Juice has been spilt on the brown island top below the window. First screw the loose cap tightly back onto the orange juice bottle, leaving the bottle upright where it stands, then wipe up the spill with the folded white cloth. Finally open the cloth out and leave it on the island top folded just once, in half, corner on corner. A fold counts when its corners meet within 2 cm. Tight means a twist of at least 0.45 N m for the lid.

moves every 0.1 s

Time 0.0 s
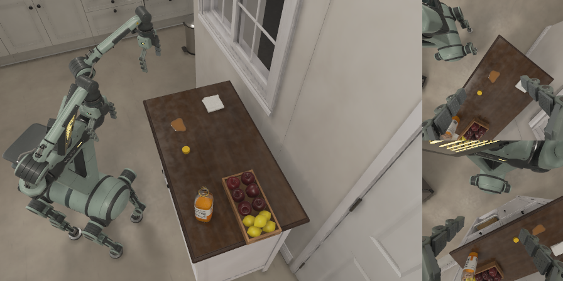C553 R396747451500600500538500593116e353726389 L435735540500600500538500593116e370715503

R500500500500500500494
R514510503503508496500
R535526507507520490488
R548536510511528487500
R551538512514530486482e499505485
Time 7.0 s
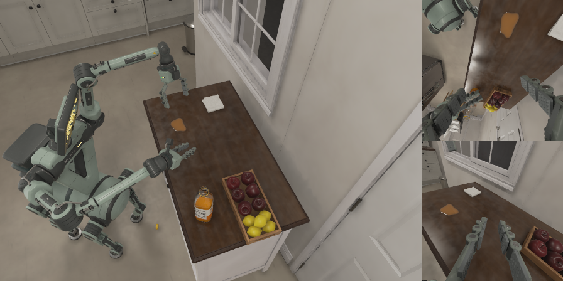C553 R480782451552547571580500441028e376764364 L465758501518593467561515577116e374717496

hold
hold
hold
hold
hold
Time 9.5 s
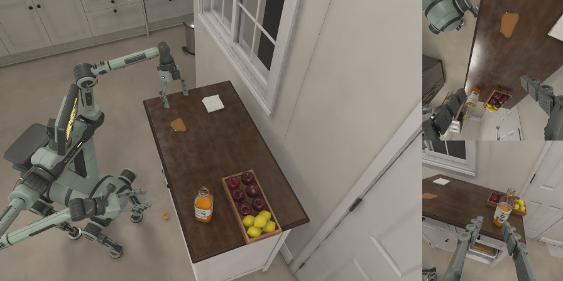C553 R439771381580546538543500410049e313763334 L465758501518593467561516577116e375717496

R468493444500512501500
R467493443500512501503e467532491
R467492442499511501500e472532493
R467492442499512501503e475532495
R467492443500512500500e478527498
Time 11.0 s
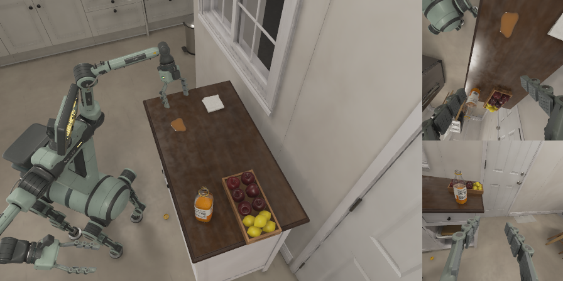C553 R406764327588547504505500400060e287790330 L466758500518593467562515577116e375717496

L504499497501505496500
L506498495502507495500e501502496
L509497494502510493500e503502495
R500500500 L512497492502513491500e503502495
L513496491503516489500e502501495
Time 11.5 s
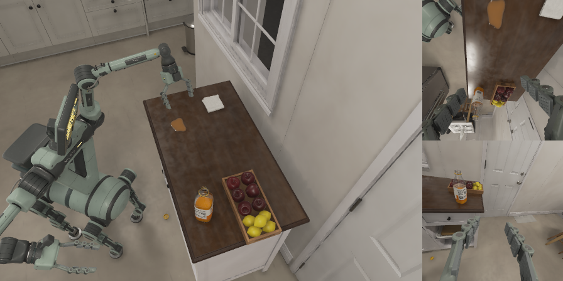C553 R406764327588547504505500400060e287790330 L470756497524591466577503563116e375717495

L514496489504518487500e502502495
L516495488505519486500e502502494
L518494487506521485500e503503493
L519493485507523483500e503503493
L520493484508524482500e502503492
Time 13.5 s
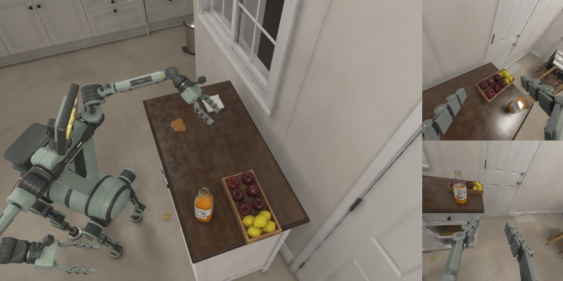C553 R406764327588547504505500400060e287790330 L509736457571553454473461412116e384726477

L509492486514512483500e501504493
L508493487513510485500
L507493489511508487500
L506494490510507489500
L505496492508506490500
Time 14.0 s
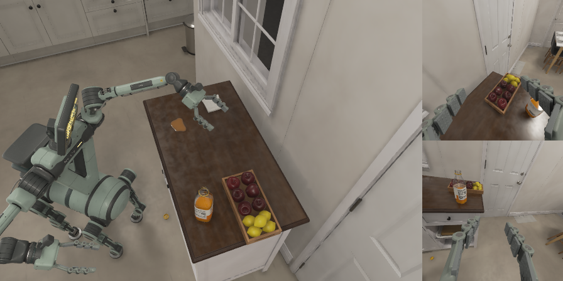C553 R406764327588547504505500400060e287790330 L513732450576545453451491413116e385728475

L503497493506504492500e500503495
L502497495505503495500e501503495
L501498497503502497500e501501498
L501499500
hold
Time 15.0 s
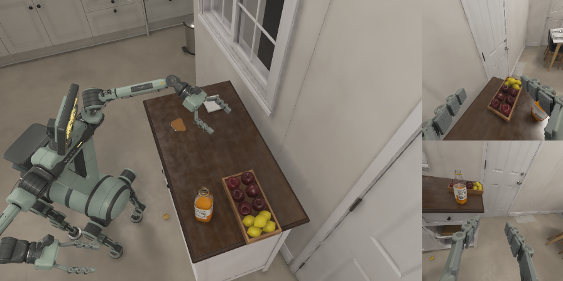C553 R406764327588547504505500400060e287790330 L514729444576538447444499417115e385728474

L503481450489512490500e509510490
L503481446489513489468e513511492
L504480447488514488500e516513493
L503480448487514488481e520515493
L503480448488513489500e524520492
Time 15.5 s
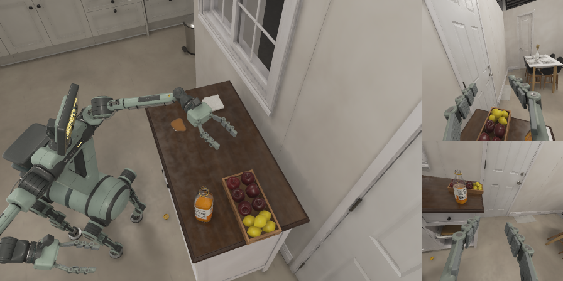C553 R406764327588547504505500400060e287790330 L516718415565509424424496435069e393735469

L503480447488513488482e530528492
L503482452489512489500e532528497
L503486462490510491500e531525503
L501487468492509492500e533527509
L501490474493507494500
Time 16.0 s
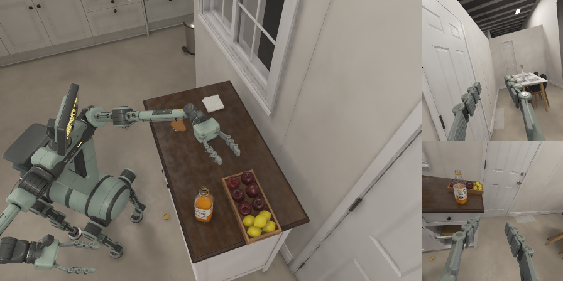C553 R406764327588547504505500400060e287790330 L516710393548486414413500451056e411750470

L500496485496504497500
L500498496
hold
hold
hold
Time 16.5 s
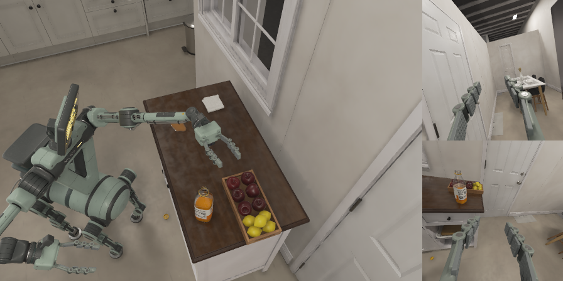C553 R406764326588547504505500400060e287790330 L517709390546483413412500453056e416754472

L501501500
L502500502500499499500
L504501503501498499500
L505501504502497499500
L507501506503496499500
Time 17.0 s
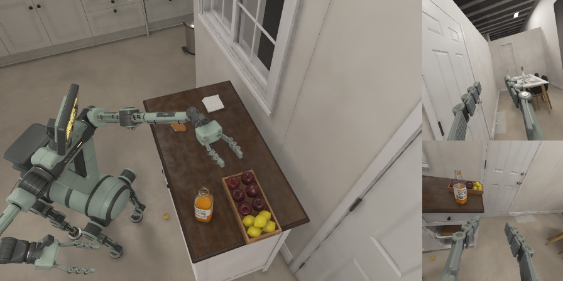C553 R406764327588547504505500400060e287790330 L519710392549484414413502450056e416754472

L509500508503494498500
L511501509503493498500
L511500510504493498500
L513500512505492497500e501504499
L513499514505491496500e500503496
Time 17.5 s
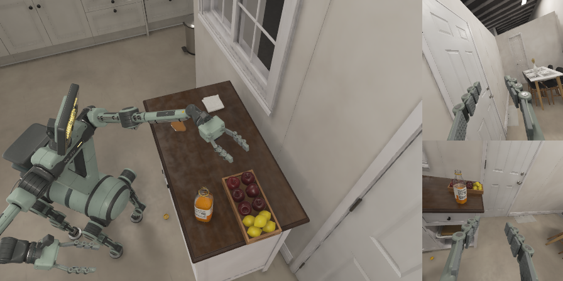C553 R406764327588547504505500400060e287790330 L525710398560488421421511439056e417755473

L513497514505490495500
L513495516505489495500
L513494518506489494500
L513492518506488493500
L512489519506487493500e500503498
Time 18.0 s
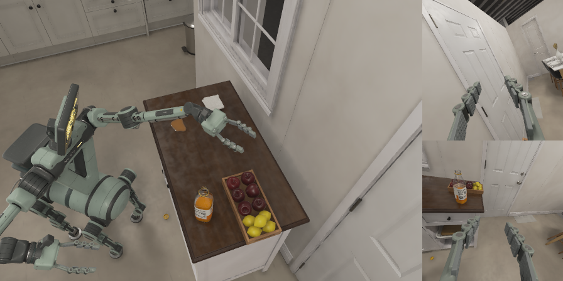C553 R406764327588547504505500400060e287790330 L532706407574488434438526426056e416754473

L509487518506487492500e500504496
L507485517506488490500e499502497
L505481517507487489500e499501498
L503478516507487488500e500501497
L499477513507488487500e499502497
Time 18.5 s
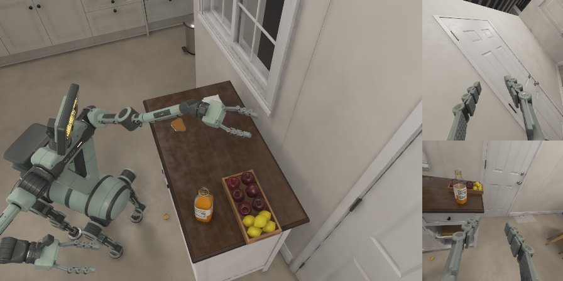C553 R406764327588547504505500400060e287790330 L535696417585479451465546419056e416755471

L496476511507488486500e499502496
L493473508508488485500e499502497
L489472504509489485500e499501497
L486472500509490484500e499502496
L483473494509491483500e499503496
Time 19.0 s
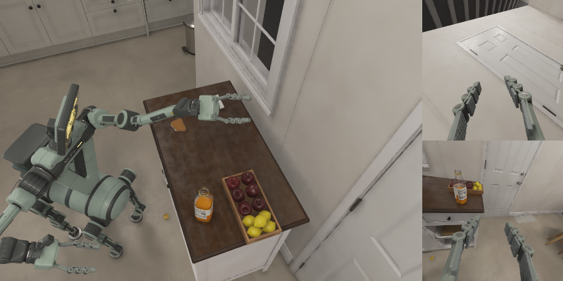C553 R406764327588547504505500400060e287790330 L529681419585461465498565424056e416756470

L480474489509493482500e499503495
L476475484510494482500e499503495
L474478480511494482500e499503496
L472482474512495482500e499503495
L471486469513497482500e499504495
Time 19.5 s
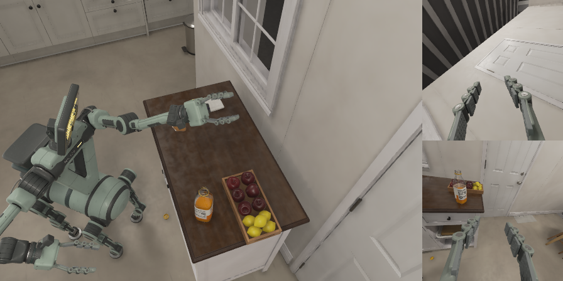C553 R406764327588547504505500400060e287790330 L515669408572441463530574440056e415758467

L470490465514498482500e499504495
L470495463514499483500e499504495
L470501460514499483500e499504496
L471507458515500484500e499504496
L472513456516501485500e499504496
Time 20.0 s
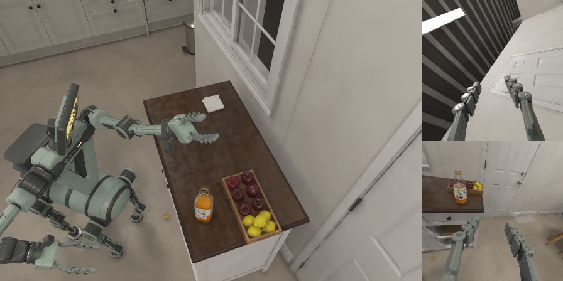C553 R406764326588547504505500400060e287790330 L498669386553434447555574462056e414761464

L474518456517501486500
L476523457517502487500
L478528458517502488500
L481532459518502489500
L483534461518502490500
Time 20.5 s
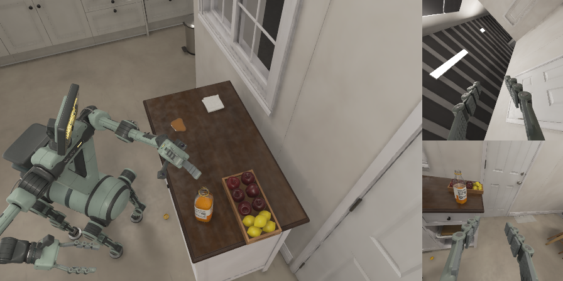C553 R406764327588547504505500400060e287790330 L485684362536444425572568484056e414764460

L484537465517502491500
L487540467517501492500
L492542471517501493500e500503499
L492540474516501494500e500501499
L495540479515501495500e500503498
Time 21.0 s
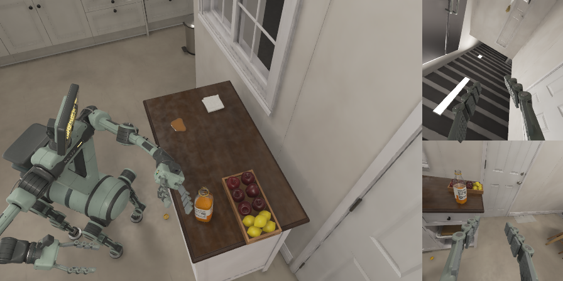C553 R406764327588547504505500400060e287790330 L479706346528465411581559502056e414767459

L496541480515501495500e499504497
L498539483514500496500e500504497
L499536486513500496500e499503498
L500534489512500497500e499503498
L501532492511500497500e500503498
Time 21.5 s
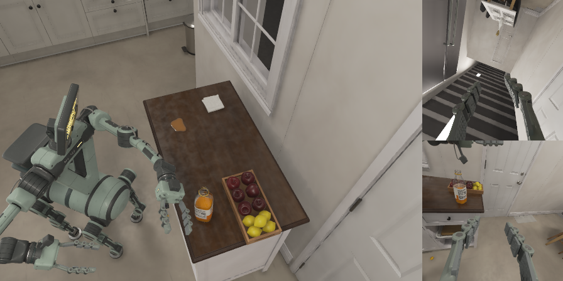C553 R406764327588547504505500400060e287790330 L478727338526486404585551515056e414769457

L501529493510500498500
L502524495509499498500
L501521496508499498500
L502518498506499499500
L502514499505500500500
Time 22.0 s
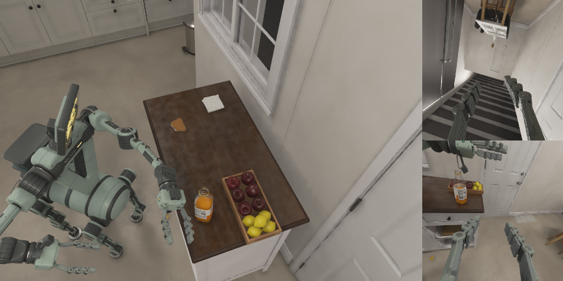C553 R406764327588547504505500400060e287790330 L479739335527498404586545523056e414771456

L501510499504500499500
L500505499
L501503500
hold
hold
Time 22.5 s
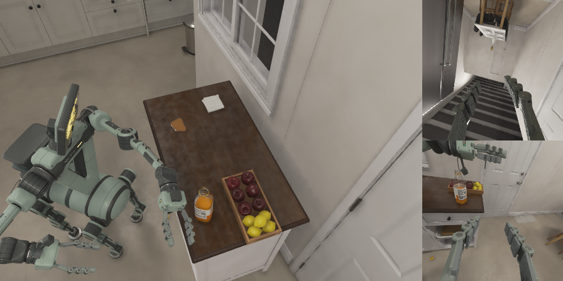C553 R406764327588547504505500400060e287790330 L480741335527501404587544524056e414772456

L498501500501500500500
L493513501505501500500
L488527503509501500500e524500529
L486535504512501500500
L482542504514502500500
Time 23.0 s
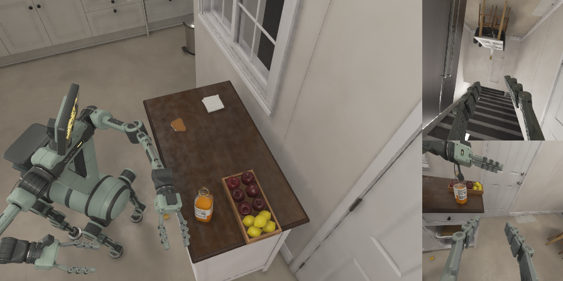C553 R406764327588547504505500400060e287790330 L474754336526515405587539530056e421771466

L476551505518503500500
L474559506521503501500e504491515
L473561507522503501500e500491508
L472561507522503500500e499495502
L472561507522503500500e497498496
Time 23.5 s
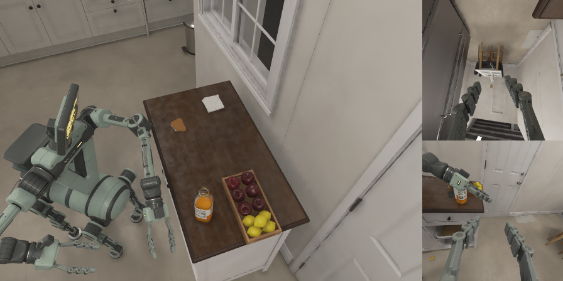C553 R406764327588547504505500400060e287790330 L460786340521550416589526538056e424768473

L472561506522503500500e494500490
L472561506522503500500e492503485
L473560507521503501500e491505482
L473560507521503501500e489508478
L473560508521503500500e488511476
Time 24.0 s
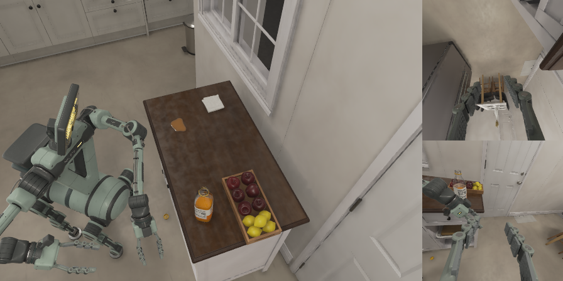C553 R406764327588547504505500400060e287790330 L445820344517579441591510540056e420770465

L475561510520503500500e489514477
L478560513518502501500e491516481
L479560515516502502500e494520485
L481560517514502503500e498523489
L484560520512501503500e501522493
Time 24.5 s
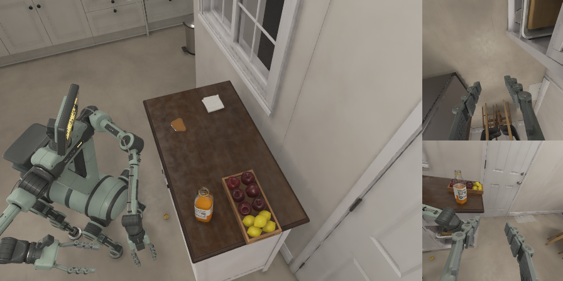C553 R406764326588547504505500400060e287790330 L433854352513594467593500538056e416780456

L486560523510501503500e503521495
L486561524510501504500e505528500
L487560523509501504500e506535500
L487560524509501504500e504537498
Re500500500 L487560524509501503500e502541500
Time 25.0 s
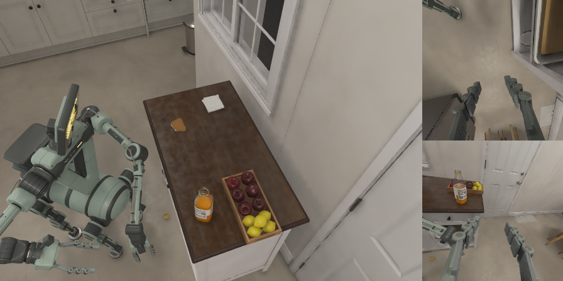C553 R406764327588547504505500400060e287790330 L426887365506599485593500536056e419796455

L487560524509502503500e499543499
L488560525509501503500e497546502
L489558526507501503500e497541503
L489558528506501503500e497537507
L491557529505500502500e497539511
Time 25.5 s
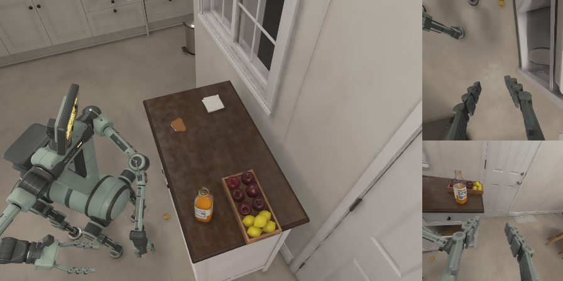C553 R406764327588547504505500400060e287790330 L420921380500600499594500534056e418819456

L491556531504500501500
L492555533503500501500
L493555534502500501500e496536518
L493556535502500500500e493537519
L493554535502500500500e491532516
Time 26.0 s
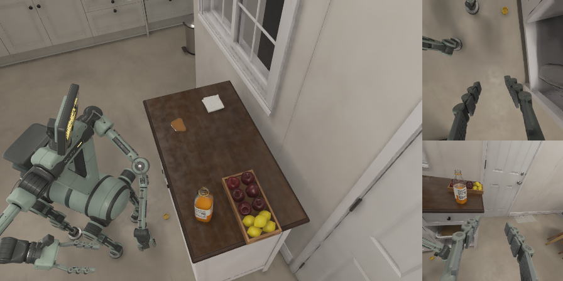C553 R406764327588547504505500400060e287790330 L415952398498600504594500534056e415840465

L494551535502500500500e490528514
L496548536502500501500e490526515
L497545539e493525516
L500541542502500500500
L502537545502500500500
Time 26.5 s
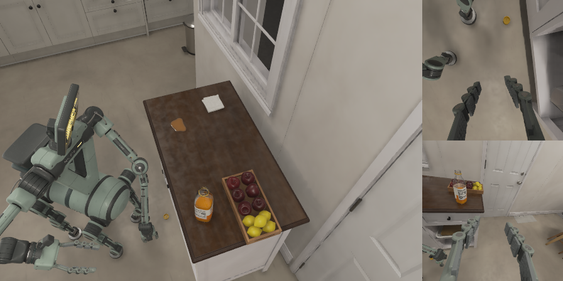C553 R406764327588547504505500400060e287790330 L414977420497600508594500534056e410855474

L504535547502500501500
L504533548502500501500
L504530546502500501500
L504526542502500501500
L504523540502500500500
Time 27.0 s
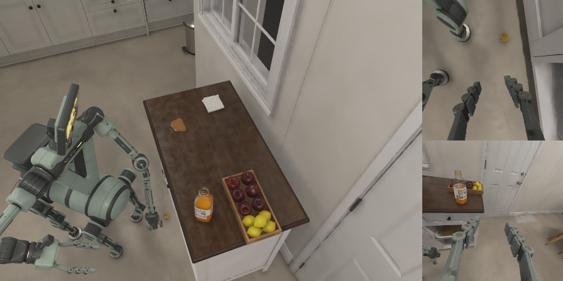C553 R406764327588547504505500400060e287790330 L417994445495599512594501534056e407864486

L504521539
L504518539501500500500
L504516539502500501500
L504514538
L503512535
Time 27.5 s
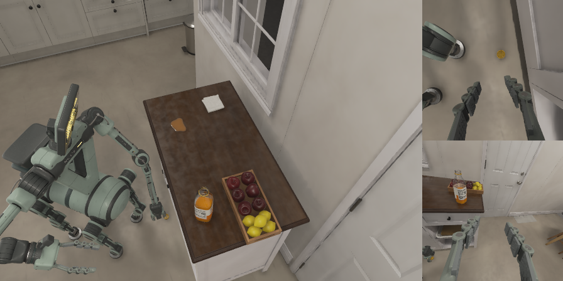C553 R406764327588547504505500400060e287790330 L419999467495599514594500534056e405869497

L503511535501500500500
L503510533
L503510533501500500500
L503511533501500500500
L503509526501500500500
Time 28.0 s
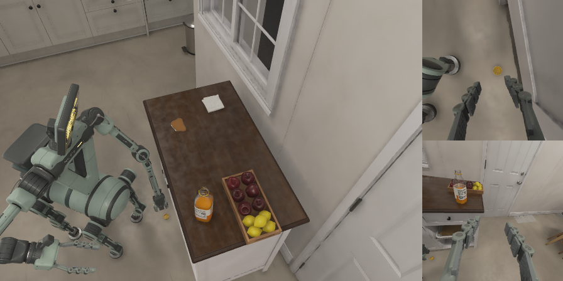C553 R406764327588547504505500400060e287790330 L421999485494599516594500534056e404872506

L501504513
hold
L500500500
hold
L500500500
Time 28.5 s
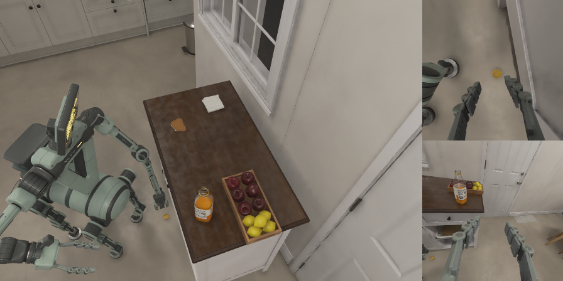C553 R406764327588547504505500400060e287790330 L421999487494599516594500534056e403873507

hold
L503500501498500499500
L509499502494501498500e510494511
L511498503493501498500e511493514
L506498501496501499500e505496509
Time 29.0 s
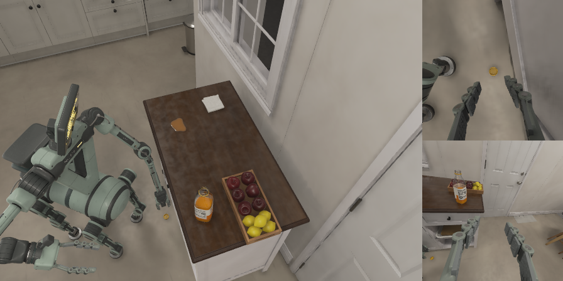C553 R406764326588547504505500400060e287790330 L424999488497600509595500533056e406871511

Le501499503
hold
hold
R500501500 L500501500
R500505500e500506500 L500506500e500505500
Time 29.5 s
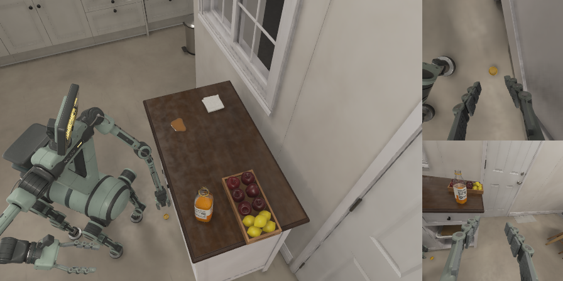C553 R406764327588547504505500400060e287790330 L424999487497600509595500532056e406871511

R500512500e500512500 L500512500e500512501
R500518500e500518500 L500518500e501517501
R500522500e499522500 L500523500e498522498
R500527500e498526500 L500527499e493527495
R500526500e499525500 L500526499e494526496
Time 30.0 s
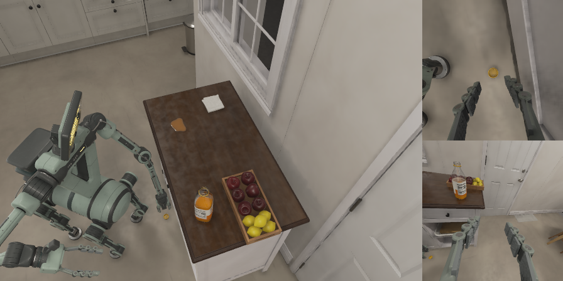C553 R406776327588547504505500400060e287801330 L424999487497600509595500532056e404882510

R500524500e499523500 L500524500e497523498
R500521500e500522500 L501522501e500521501
R500521499e500522500 L500522500e500521501
R500523499e500522500 L500522500e499522500
R500521500e500521500 L500521500e500521500
